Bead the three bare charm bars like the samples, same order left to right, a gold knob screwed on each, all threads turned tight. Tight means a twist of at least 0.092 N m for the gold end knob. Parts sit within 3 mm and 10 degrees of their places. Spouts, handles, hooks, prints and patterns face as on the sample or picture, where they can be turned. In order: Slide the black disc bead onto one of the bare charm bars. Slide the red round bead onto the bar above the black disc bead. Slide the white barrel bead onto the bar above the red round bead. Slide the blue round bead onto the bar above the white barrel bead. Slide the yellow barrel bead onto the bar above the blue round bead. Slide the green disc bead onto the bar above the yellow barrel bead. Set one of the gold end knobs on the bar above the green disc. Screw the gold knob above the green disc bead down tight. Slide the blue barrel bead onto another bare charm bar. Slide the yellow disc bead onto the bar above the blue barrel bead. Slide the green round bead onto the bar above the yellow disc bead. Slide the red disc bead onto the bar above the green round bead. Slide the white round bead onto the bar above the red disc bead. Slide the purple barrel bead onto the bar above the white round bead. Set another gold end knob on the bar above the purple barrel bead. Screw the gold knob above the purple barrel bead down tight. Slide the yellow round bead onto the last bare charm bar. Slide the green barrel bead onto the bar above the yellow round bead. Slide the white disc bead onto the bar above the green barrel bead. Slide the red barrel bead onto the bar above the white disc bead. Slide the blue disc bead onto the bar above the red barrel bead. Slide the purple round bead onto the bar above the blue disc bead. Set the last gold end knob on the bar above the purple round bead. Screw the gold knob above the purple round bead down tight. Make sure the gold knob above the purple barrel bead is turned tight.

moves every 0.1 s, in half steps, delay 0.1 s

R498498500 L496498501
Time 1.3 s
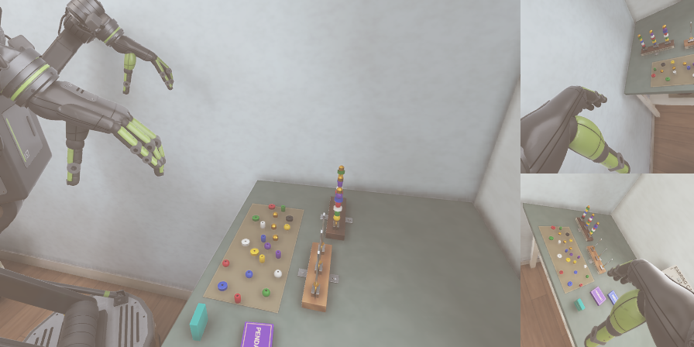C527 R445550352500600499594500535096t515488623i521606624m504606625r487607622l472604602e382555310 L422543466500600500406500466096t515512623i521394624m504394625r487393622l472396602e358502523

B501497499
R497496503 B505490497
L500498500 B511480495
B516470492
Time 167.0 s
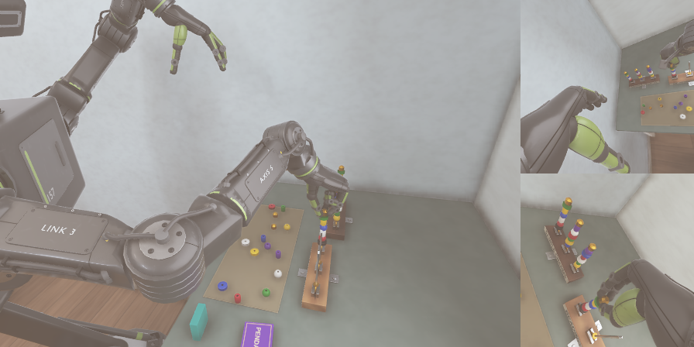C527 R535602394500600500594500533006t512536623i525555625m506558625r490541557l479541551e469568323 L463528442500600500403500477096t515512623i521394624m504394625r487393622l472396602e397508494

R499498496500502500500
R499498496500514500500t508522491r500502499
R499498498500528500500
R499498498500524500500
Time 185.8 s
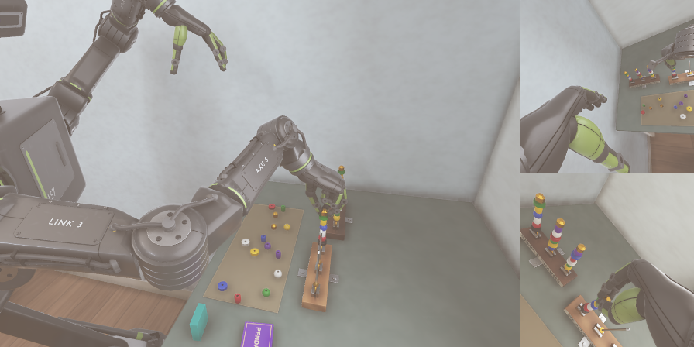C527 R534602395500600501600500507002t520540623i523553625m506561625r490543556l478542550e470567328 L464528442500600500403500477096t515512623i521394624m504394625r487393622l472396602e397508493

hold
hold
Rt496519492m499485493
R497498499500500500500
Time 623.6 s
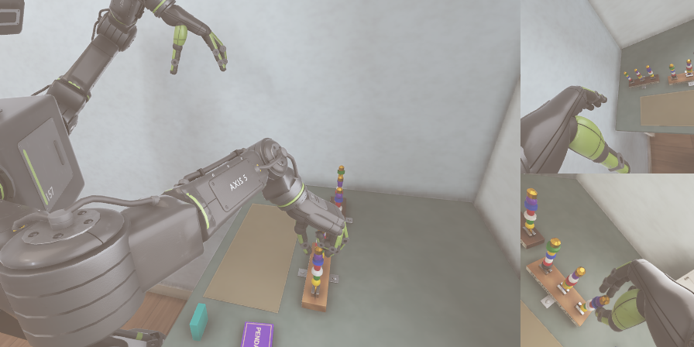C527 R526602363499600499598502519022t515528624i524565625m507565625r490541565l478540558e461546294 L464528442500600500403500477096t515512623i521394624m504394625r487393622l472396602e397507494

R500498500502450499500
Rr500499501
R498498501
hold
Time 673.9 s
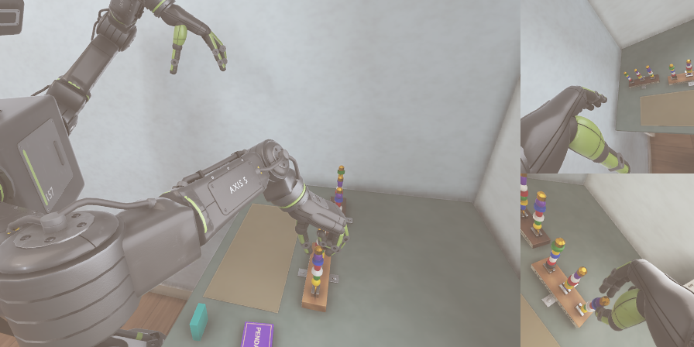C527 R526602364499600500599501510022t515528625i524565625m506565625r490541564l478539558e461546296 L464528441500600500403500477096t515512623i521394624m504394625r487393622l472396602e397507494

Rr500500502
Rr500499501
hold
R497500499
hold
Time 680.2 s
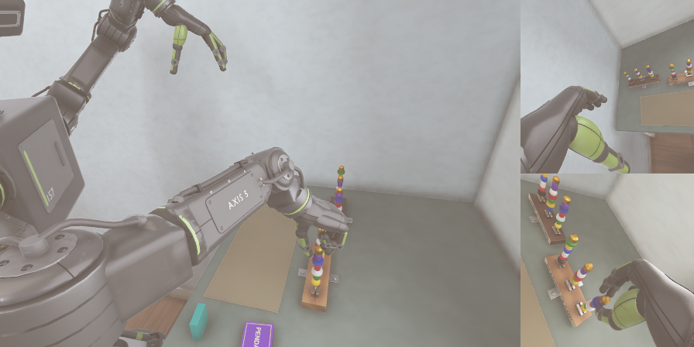C527 R526602363499600500595501532021t515529625i524565625m506566625r490540566l478539559e460548292 L464528441500600500403500477096t515512623i521394624m504394625r487393622l472396602e397507494

R497498499t500506500i500494500m500495500
Rt500506500i500494500m500494500
Rt500506500i500496500m500494500
Rt501505498i499497499m500497499
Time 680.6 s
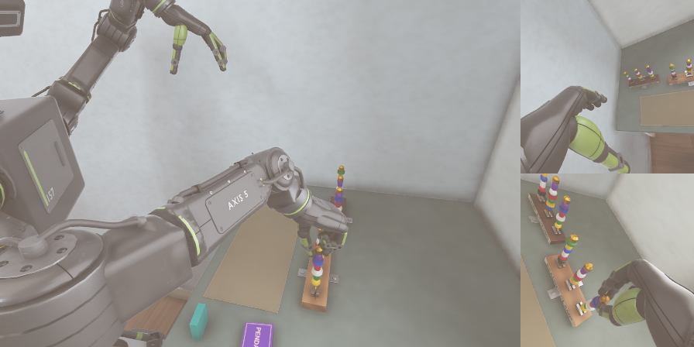C527 R526602363499600500595501532009t515535625i524558626m506560626r490540566l478539559e459548292 L464528442500600500403500477096t515512623i521394624m504394625r487393622l472396602e397507494

Rt502515494i498493497m499494496r500500498l501501498
Rt503520491i498490496m499491494r500500497
Rl501501497
Rt503519493m500491496r500500497
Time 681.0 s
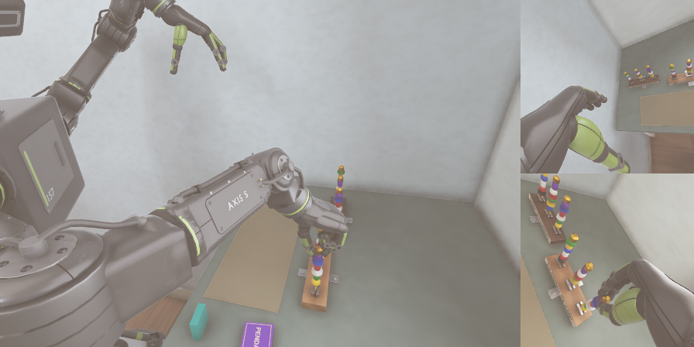C527 R525602363499600500595501532006t515537624i524557625m506559625r490540563l479540557e459548292 L464528442500600500403500477096t515512623i521394624m504394625r487393622l472396602e397507494

Rr500500497l500500498
Rr500500497l500500498
R498496501500512500500
R498496501500534500500r500501497l500501498e508490516
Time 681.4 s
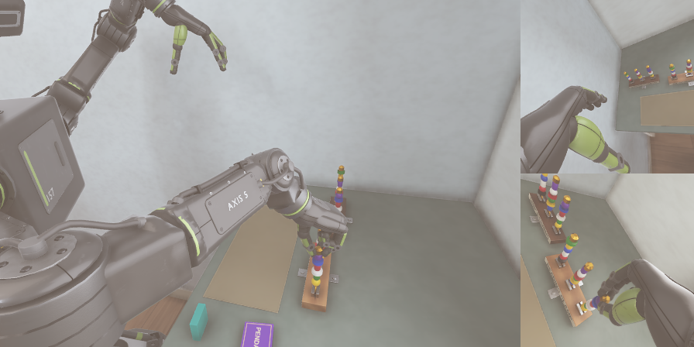C527 R525602363499600500596501528006t515537624i524557625m506559625r490540560l479540554e460548292 L464528441500600500403500477096t515512623i521394624m504394625r487393622l472396602e397507494

R498496501500550500500
R500496500500556500500t504521492i497489496m499489495r500501497l500501498
R499496498500544500500t505524490m499487494l500501498
R499496496500522500500t506527489i497489496m499485493r499501498
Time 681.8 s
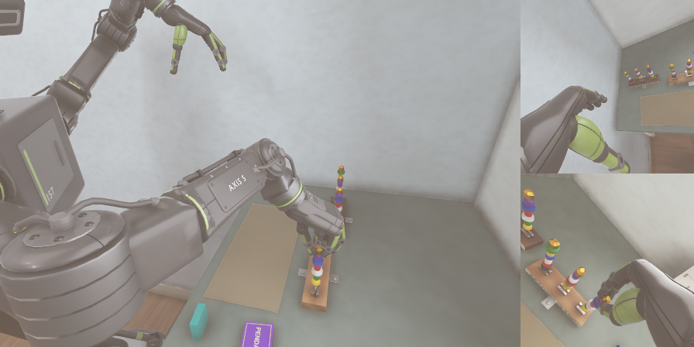C527 R525602364499600500600501493005t514537624i523555625m506560626r490541557l478541552e463547298 L464528442500600500403500477096t515512623i521394624m504394625r487393622l472396602e397507494

Ri498490496
R498496494r500502499
hold
R499496496500508500500
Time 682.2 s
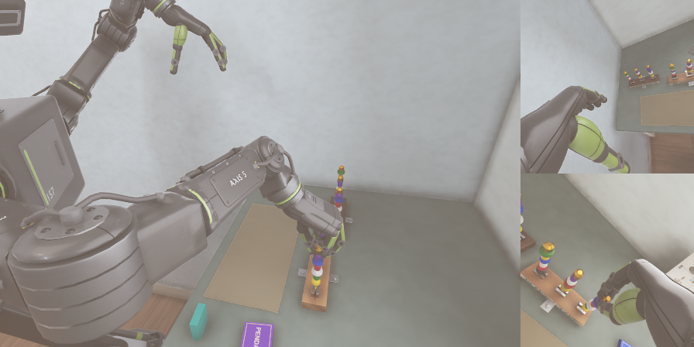C527 R525602364499600501600501490004t514538624i524555625m506560626r490543556l478542551e463547299 L464528442500600500403500477096t515512623i521394624m504394625r487393622l472396602e397507494

R500496496500522500500
R500496496500524500500e507492519
hold
R500496494
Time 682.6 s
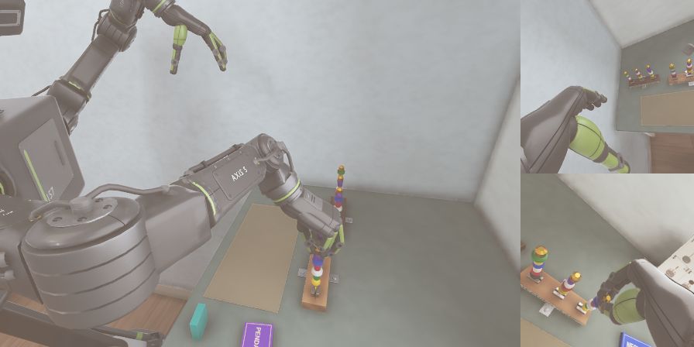C527 R525602364499600501597501478004t513539624i524554625m505560625r490543556l478542551e464546301 L464528442500600500403500477096t515512623i521394624m504394625r487393622l472396602e397507494

hold
hold
R499498498
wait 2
R499498496
R497498499500500500500t507525489
Rm500484492
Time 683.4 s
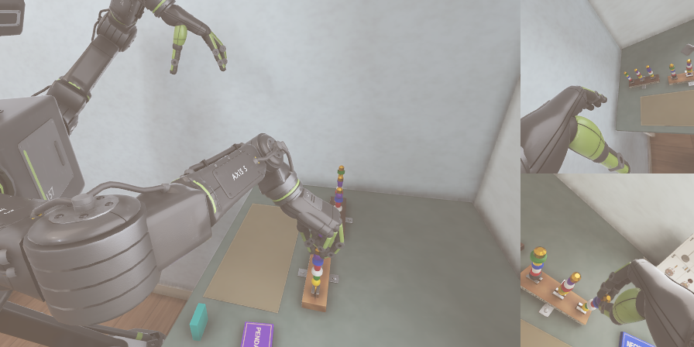C527 R525602364500600501597501477004t513539624i524554625m505560625r490543556l478542551e464546302 L464528442500600500403500477096t515512623i521394624m504394625r487393622l472396602e397507494

hold
hold
R499496496500496500500t505518493i498493497m500489495
R500496494500492500500t501505498i499498499m500497498
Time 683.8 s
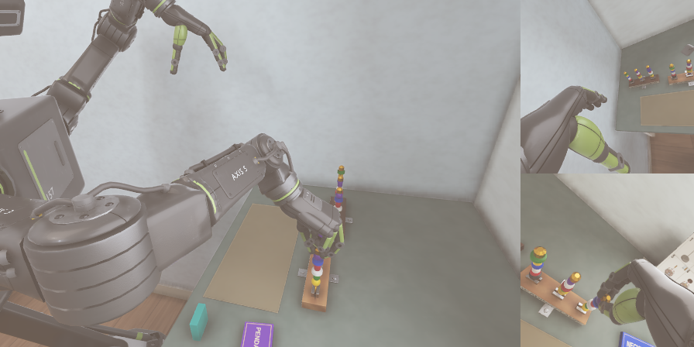C527 R525602364500600500598500479004t514539624i524554625m506560625r490543556l478542551e464546301 L464528442500600500403500477096t515512623i521394624m504394625r487393622l472396602e397507494

R500496494500486500500t500499500i500501500m500501500
R500496496501476502500t500497500i500503500m500503500
R500498496501456502500t500495500i500505500m500505500
R499498496500442500500t501492500i499509500m500508500r500499502l500500503
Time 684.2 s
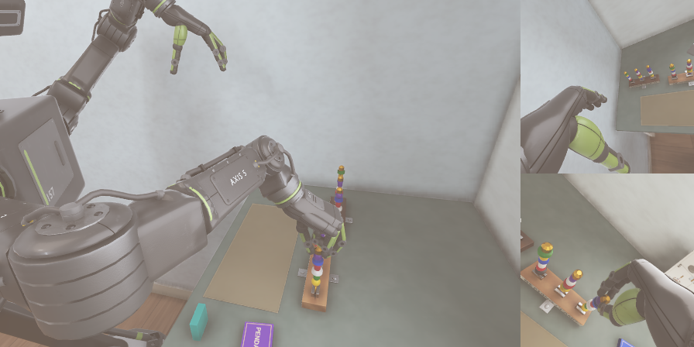C527 R526602363499600500600501499012t514534624i525558625m506563625r490543556l478542551e462547297 L464528442500600500403500477096t515512623i521394624m504394625r487393622l472396602e397507494

R497498497499460498500t501492500i499509500m500504500r500498506l500499504
Rt501496500i499506500m501500500r500498504l501497504
Ri500501500r500498506l501498504
Rr500499505l500500503
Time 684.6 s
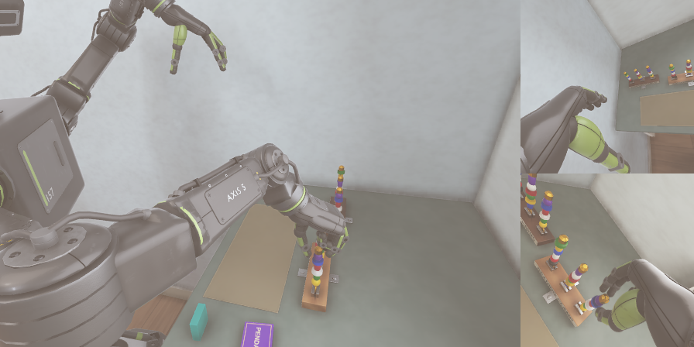C527 R526602363500600500599500516024t514528624i524567625m506566625r490541561l479539556e461548294 L464528441500600500403500477096t515512623i521394624m504394625r487393622l472396602e397507494

Rm500499500l500500503
hold
R498498501500498500500t500505500i500496500m500495500r500500501l501499502
Rm500495500
R498496501501500502500t500505500i500496500m500495500
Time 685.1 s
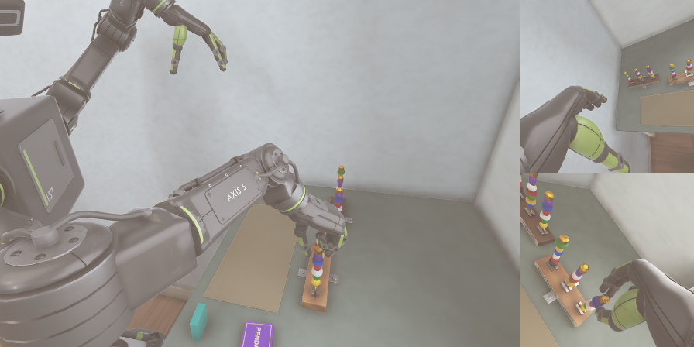C527 R526602363499600500599501517019t515530624i524564625m507563626r490540566l479539559e461548294 L464528441500600500403500477096t515512623i521394624m504394625r487393622l472396602e397507494

R498496501t500504500i500496500m500494500
Rt500504500i500496500m500494500
Rt500504500i500495500m500500499
Rt500499500i499495500
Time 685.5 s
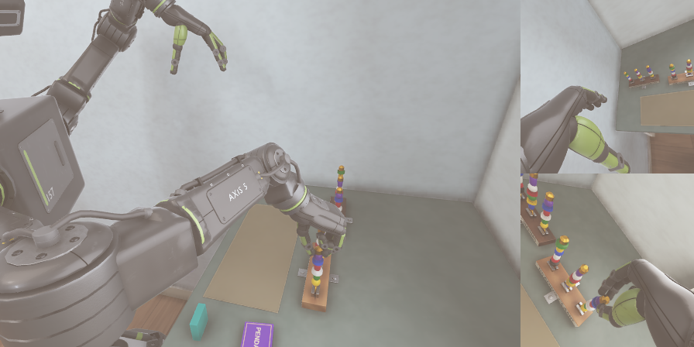C527 R526602363499600500599501517010t515534625i524559625m507559627r490540566l479539560e461548294 L464528442500600500403500477096t515512623i521394624m504394625r487393622l472396602e397507494

Rt501506498i499498499m499494498
Rt502515494i498495497m499488496r500500498l500500498
Rt502520492i498492496m499487495r500500497
Rt502519493l501500497
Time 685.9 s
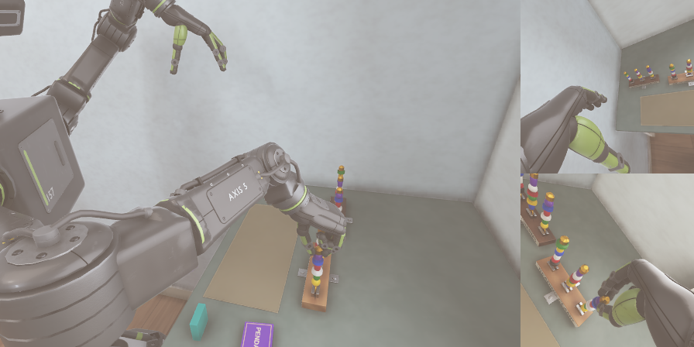C527 R526602363499600500599501517008t515536624i524558625m506558626r491540565l479539559e461548294 L464528442500600500403500477096t515512623i521394624m504394625r487393622l472396602e397507494

Rr500500497
R497496499499512498500t502520492i498492497m500487494r500500497l501501497
R497496499499534498500t502523491i498491497m500485493e510490522
R498496501500550500500t502521492m499486494r499500497l500500498
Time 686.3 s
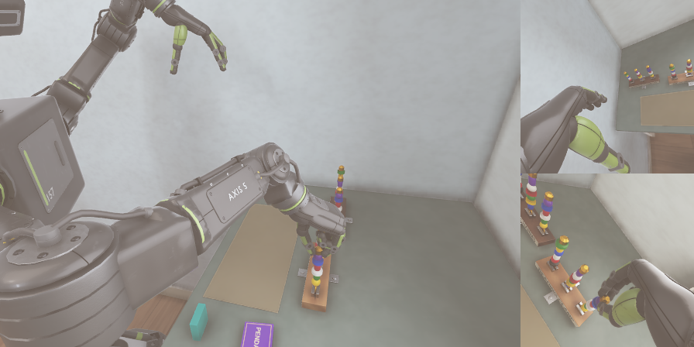C527 R526602363499600500600501510007t515536624i524557625m507559626r491540561l480539555e462547296 L464528442500600500403500477096t515512623i521394624m504394625r487393622l472396602e397507494

R498496501500556500500t501519493i498492497m498487494l500500498
R497496499500544500500t502518493i499494497r500501497l500500498
R497496499500522500500m500489495l500501498
Rr500501498
